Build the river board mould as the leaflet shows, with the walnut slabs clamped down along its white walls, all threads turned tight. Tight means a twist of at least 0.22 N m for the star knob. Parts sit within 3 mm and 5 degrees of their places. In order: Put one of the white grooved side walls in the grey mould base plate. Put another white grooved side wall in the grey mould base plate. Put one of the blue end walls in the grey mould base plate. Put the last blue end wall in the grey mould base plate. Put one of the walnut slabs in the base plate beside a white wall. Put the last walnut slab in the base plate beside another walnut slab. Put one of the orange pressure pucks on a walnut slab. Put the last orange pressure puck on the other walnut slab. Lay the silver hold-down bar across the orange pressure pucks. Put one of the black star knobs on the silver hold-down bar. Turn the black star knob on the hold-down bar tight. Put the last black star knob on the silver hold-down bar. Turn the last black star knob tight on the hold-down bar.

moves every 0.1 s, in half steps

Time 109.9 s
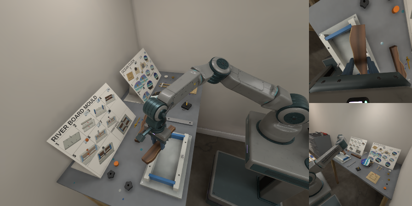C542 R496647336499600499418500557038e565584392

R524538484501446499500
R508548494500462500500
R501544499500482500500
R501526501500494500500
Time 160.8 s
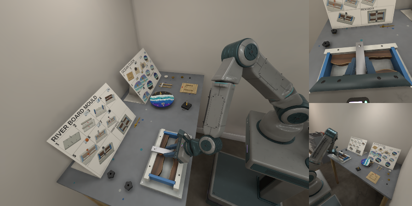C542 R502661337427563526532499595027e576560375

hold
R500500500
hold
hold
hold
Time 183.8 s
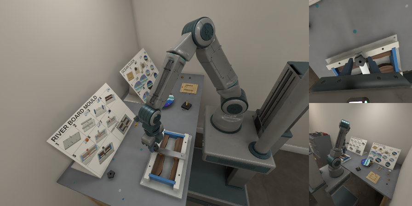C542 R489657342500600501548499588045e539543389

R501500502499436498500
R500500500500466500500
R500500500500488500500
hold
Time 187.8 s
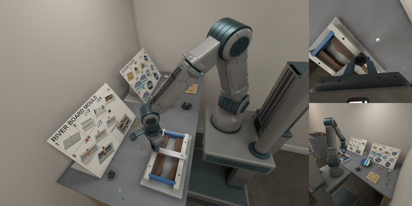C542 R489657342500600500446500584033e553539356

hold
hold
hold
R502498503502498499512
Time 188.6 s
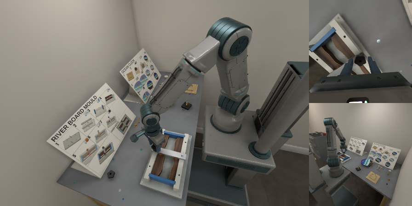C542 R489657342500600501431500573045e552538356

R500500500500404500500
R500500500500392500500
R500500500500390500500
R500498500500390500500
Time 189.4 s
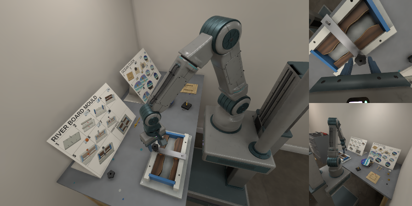C542 R489657342500600501425501433045e549538365

R500500500500392500500
R500500500499390498500
R500500500502390499500
R498500501502390499500
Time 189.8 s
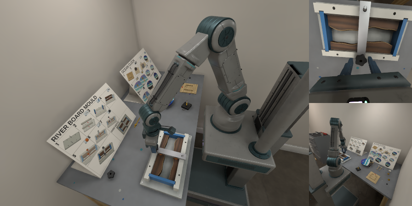C542 R489657342500600501494501400045e548538369

R500500500500390500500e490502530
R500500503499392498500
R501500502500392500500
R500500500500390500500
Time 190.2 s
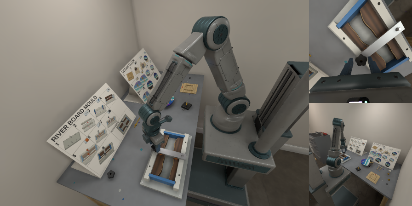C542 R489657342500600501565500424045e545539375

R502500499500390500500
R500500500502390499500
R500500500502390499500
R500500500502392499500
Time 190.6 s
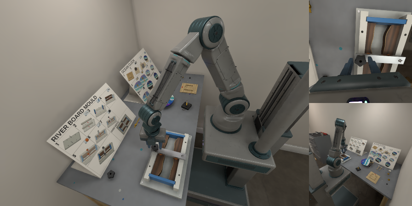C542 R489657342500600501600500493045e543540380

R500500503500392500500
R500500503499390498500
R501500502499390498500
R500500500500390500500
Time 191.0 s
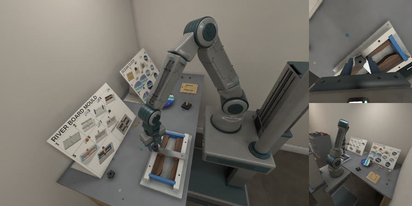C542 R489657342501600500576499565045e540542386

R500500500500394500500
R500500500502412499500
R498500501500436500500
R500500500500466500500
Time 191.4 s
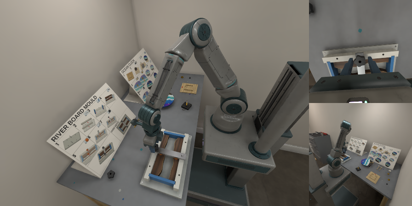C542 R489657342500600501529499596045e538544391

R501500502500488500500
R500500500
R500500500500500500479
hold
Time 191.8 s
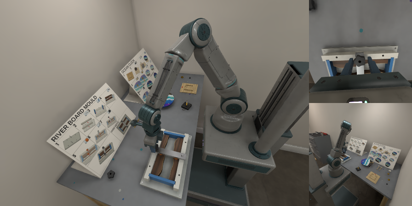C542 R489657341500600500527500596034e537544392

hold
hold
R502500503500504500500
R502500503500522500500
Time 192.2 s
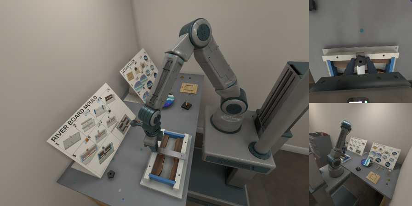C542 R489657341500600501529499596033e537544392

R502500503500546500500
R502500503500576500500
R502500503500598500500
R501500502500610500500
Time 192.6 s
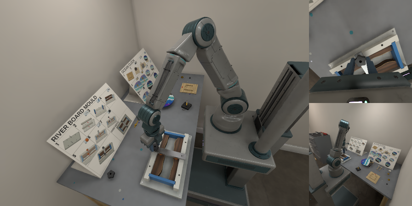C542 R489657342501600501575499566033e539542387

R501500502501612502500
R501498502501612502500
R501498502500610503500
R500498500500610503500
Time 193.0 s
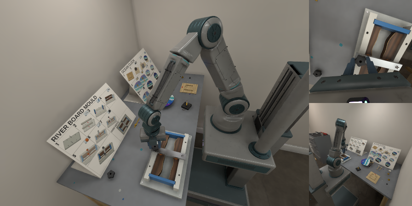C542 R489657342501600500600499493033e543540381

R498498501501610502500
R498498501501610502500
R498498501501608502500
R498498501500610503500
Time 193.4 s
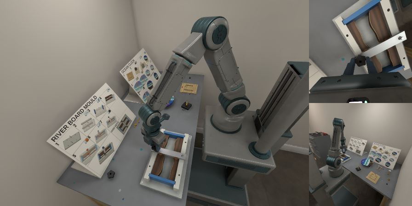C542 R489657342501600500573499432033e545539375

R498498501501610502500
R498498501501610502500
R497498502501610502500
R497498502501610502500
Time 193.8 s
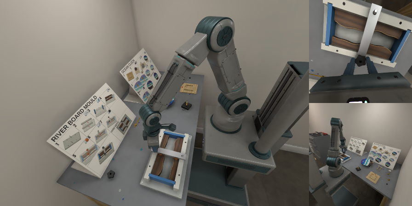C542 R490657342501600500494500400033e547538371

R497498502501610502500
R497498502501610502500
R497498502501610502500
R497498502501608502500
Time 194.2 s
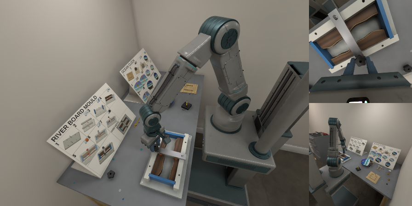C542 R489657342501600500426501433033e549538366

R498498504501608502500
R498498504501610502500
R498498504500610500500
R500498503500610500500
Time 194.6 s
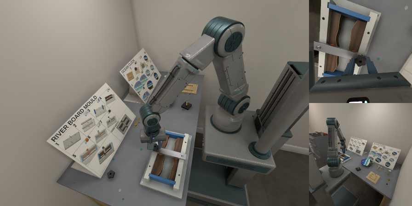C542 R489657341501600500400501504033e550538362

R500498503501610502500
R501498504500610500500
R501498504500606500500
R502498503502588499500
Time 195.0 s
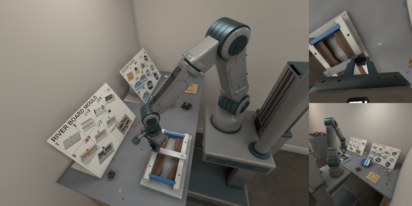C542 R489657342500600500431500572033e552538357

R502496503502564499500
R502496503502536499500
hold
hold
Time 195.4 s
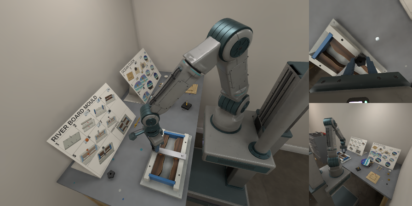C542 R489657342500600500449500586033e553539355

hold
R502498503500498500512
R502498503500496500500
R501500502502478499500
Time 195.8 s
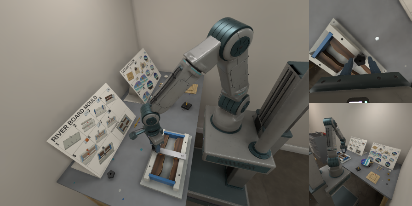C542 R489657342500600500447500585045e553539356

R500502500502454499500
R500502500500424500500
R501500502500404500500
R500500500500392500500
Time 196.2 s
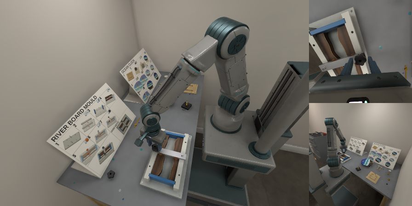C542 R489657342501600501410500543045e552538358

R500500500500390500500
R500498500500390500500
R501498502500392500500
R500500500500392500500
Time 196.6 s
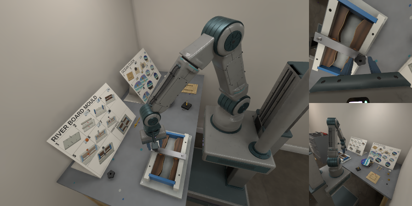C542 R489657342500600501405500467045e550538363

R500500500500390500500
R500500500502390499500
R501500502502390499500
R500500500499390498500
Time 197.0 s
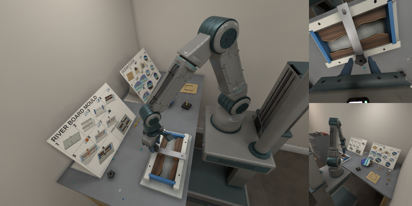C542 R489657342500600501456501410045e548538367

R500500500499390498500e488502531
R498500501500392500500
R498500501500392500500
R500500500500390500500
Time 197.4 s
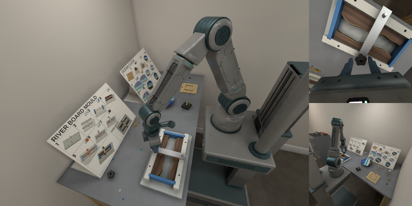C542 R489657342500600500532500405045e546539372

R501500502502390499500
R501500502502390499500
R500500500500390500500
R500500500500390500500
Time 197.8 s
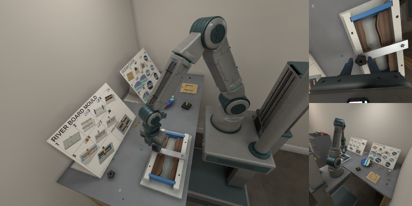C542 R489657342500600501590500455045e544539377

R501500502500392500500
R500500500502392499500
R500500500502390499500
R500500500500390500500
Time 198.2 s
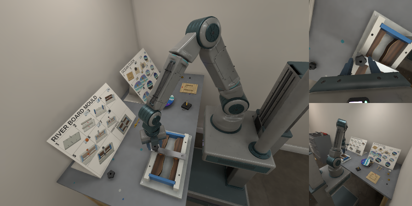C542 R489657342500600501595500531045e542541383

R501500502499392498500
R500500503500392497500
R498500501502394499500
R500500500500412500500
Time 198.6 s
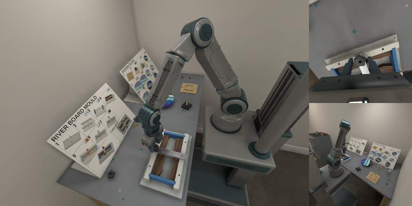C542 R489657342501600501548499588045e538543389

R500500500500436500500e488512528
R500500500500464500500
hold
hold
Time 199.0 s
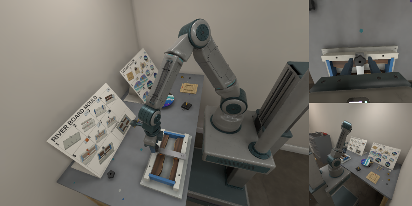C542 R489657342500600501527499596045e537545393

R500500500500502500479
hold
hold
hold
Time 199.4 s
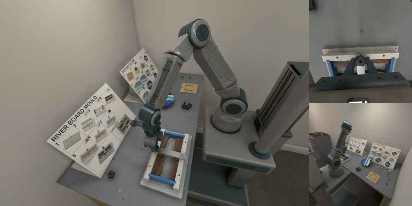C542 R489657341500600501527499596033e537545393

R502500503500504500500
R502500503500522500500
R502500503500546500500
R502500503500574500500
